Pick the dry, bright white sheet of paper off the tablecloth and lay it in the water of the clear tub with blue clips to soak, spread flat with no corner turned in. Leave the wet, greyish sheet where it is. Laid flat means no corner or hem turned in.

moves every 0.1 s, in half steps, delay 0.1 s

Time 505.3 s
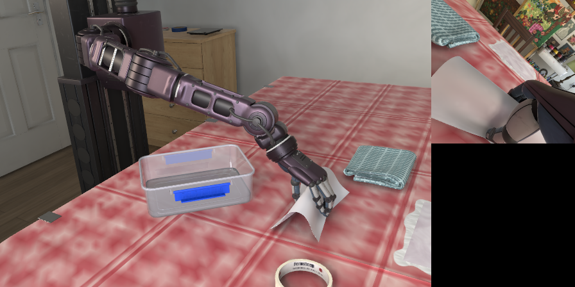C523 R543608427502600498586497449035t515520605i518567608m503568606r489579602l478576591e464546466

Rt500503499i500490498m500489499
Rm500491499
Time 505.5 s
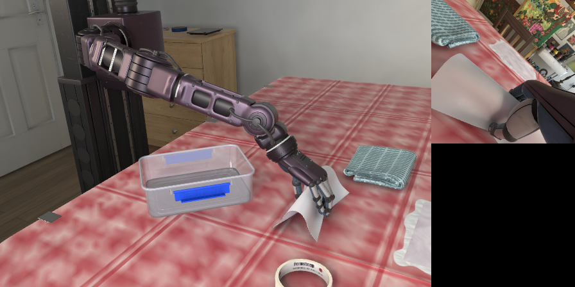C523 R543608427502600498586497449024t516525604i518561607m503562606r489579602l478576591e464546466

Rt500499500i500495498
hold
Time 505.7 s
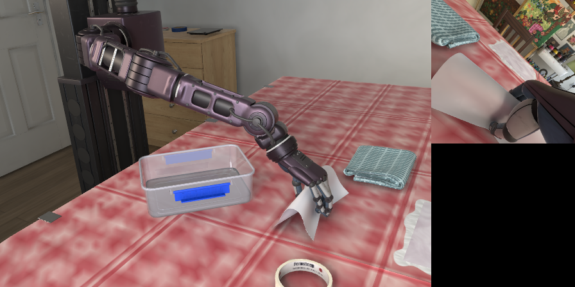C523 R543608427502600498586497449020t516525604i518557606m503557605r489579602l478576591e464546466

Rt500499501
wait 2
R500488503
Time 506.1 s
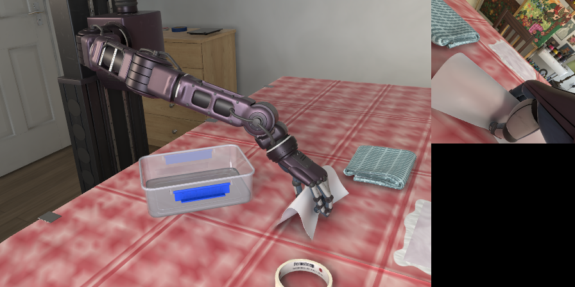C523 R543608427502600498586497449018t516525604i518555605m503556605r489579602l478577591e464546466

R500472503
R499448501
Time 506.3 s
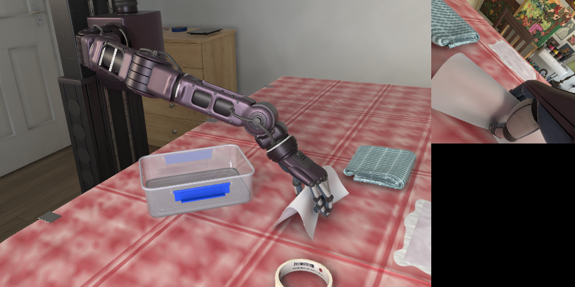C523 R544607427502600499586498449019t516524605i518555605m503555605r489579602l478577591e463545466

R499432501
R499422504
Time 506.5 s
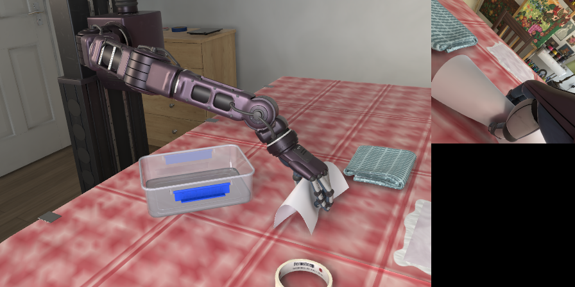C523 R543602427502600498586497449019t516523605i518555605m503555605r489579602l477577591e462541464

R499422504
R499422501e493454499
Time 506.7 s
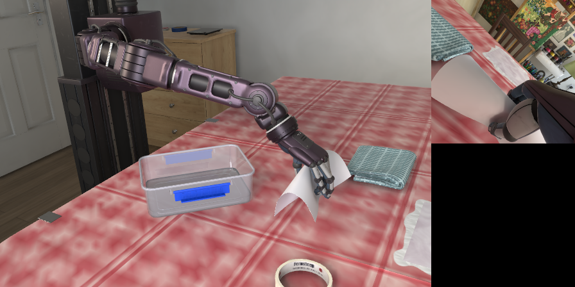C523 R543594427502600498586497448019t516523605i518555605m503555605r489579602l477577591e460537464

R499426501
R500438503
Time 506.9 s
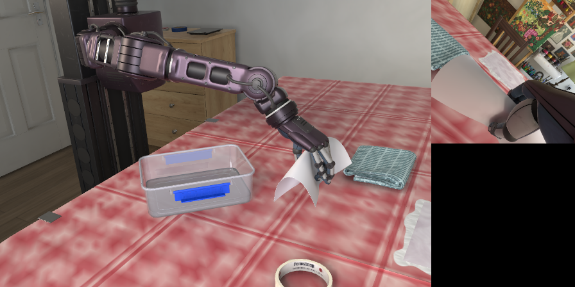C523 R543587427502600498586497448019t516523605i518555605m503555605r489579602l477577591e460532464

R499454504
R500474503
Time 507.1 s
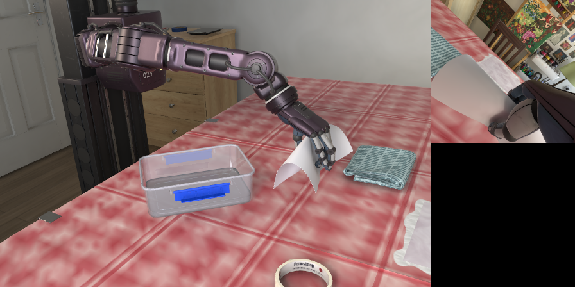C523 R543581427502600498586497449019t516523605i518555605m503555605r489579602l477578591e460530464

hold
hold
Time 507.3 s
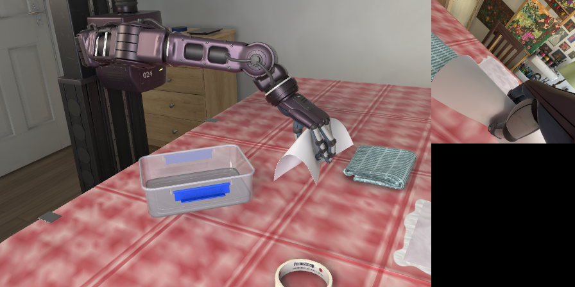C523 R543579427502600498586497449019t516523605i518555605m503555605r489579602l477578591e460530464

hold
hold
R483498509500506500500
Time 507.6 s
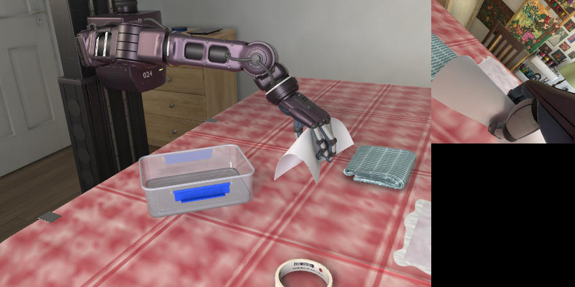C523 R543579427502600498586497449019t516523605i518555605m503555605r489579602l477578591e460530464

R466498515500512500500
R441498523500520500500
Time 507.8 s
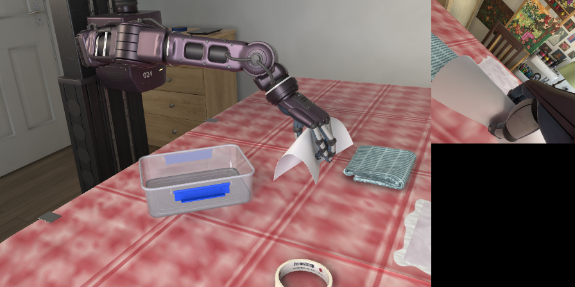C523 R542579428502600498584497446019t516523605i518555605m503555605r489579602l477578591e456528462

R421498529501528501500
R403498536503534500500
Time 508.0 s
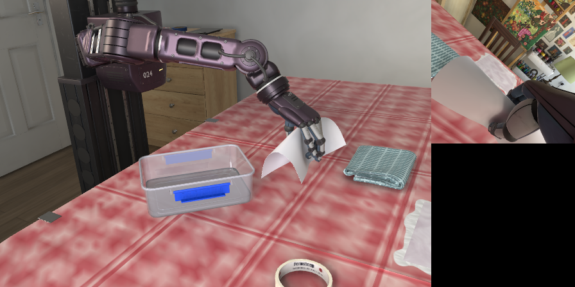C523 R535579430502600498580497440019t516523605i518555605m503555605r489579602l477578591e448524459

R393498541501536501500
R390498544501538501500
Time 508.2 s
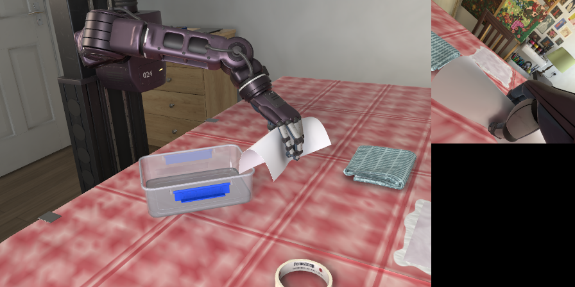C523 R525579434502600499572497431019t516523605i518555605m503555605r489579602l477578591e439521457

R390500544503540503500
R389500542503540503500
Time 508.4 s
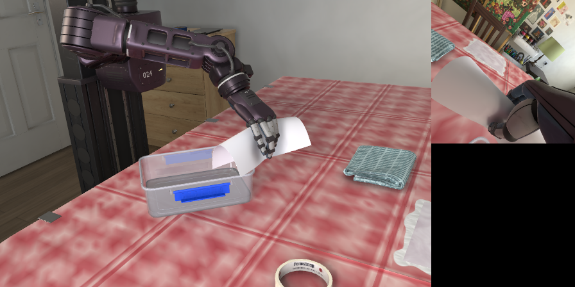C523 R515579438502600499563498422019t516523605i518555605m503555605r489579602l477578591e430520455

R390500541503538503500
R396498538503536503500e432502498
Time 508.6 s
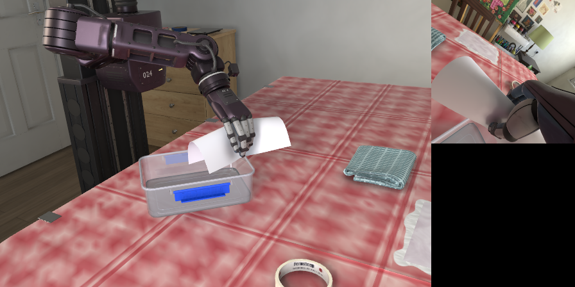C523 R504579442502600499552498414019t516523605i518555605m503555605r489579602l477578591e422520454

R407500535503532503500e441502501
R428500528501526504500e459500502
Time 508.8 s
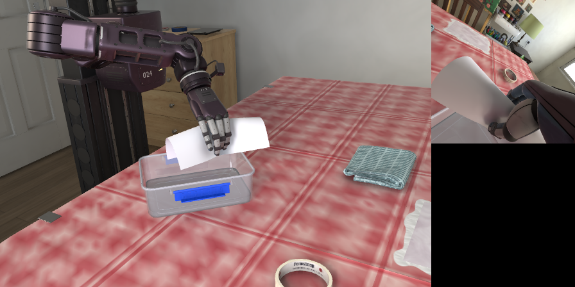C523 R493579445502600500541499409019t516523605i518555605m503555605r489579602l477578591e416521454

R451500519501518504500e473500502
R475500512500510503500e487496502
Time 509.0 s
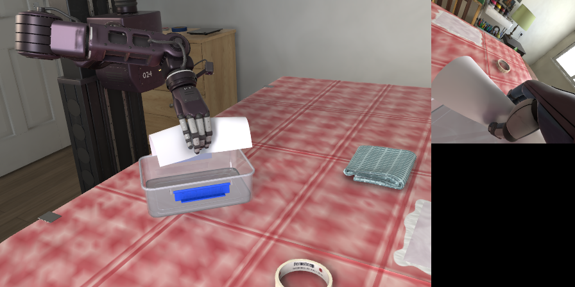C523 R487579448501600500533499406019t516523605i518555605m503555605r489579602l477578591e413521454

hold
hold
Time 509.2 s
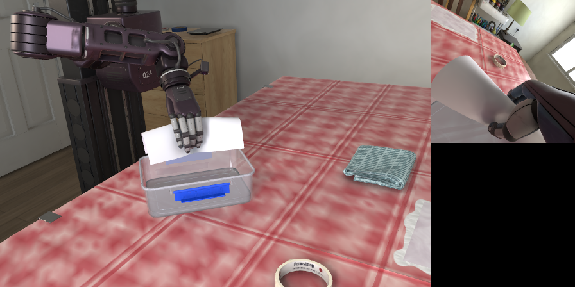C523 R484579448501600500530499405019t516523605i518555605m503555605r489579602l477578591e412520454

hold
hold
